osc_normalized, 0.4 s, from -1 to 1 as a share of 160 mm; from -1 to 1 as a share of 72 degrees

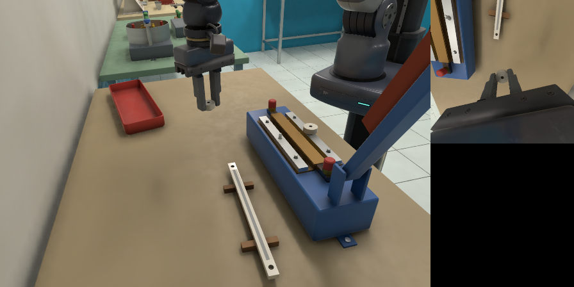R 623 -54 138, -1 1 -100, 99 -10 -1, 25. Base. Camera 983 391 399, -54 -65 -54, -74 67 -5

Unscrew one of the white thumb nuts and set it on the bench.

[0.210, -0.512, -0.068, -0.003, -0.002, -0.700, 1.00, 0.000, 0.000, 0.000]
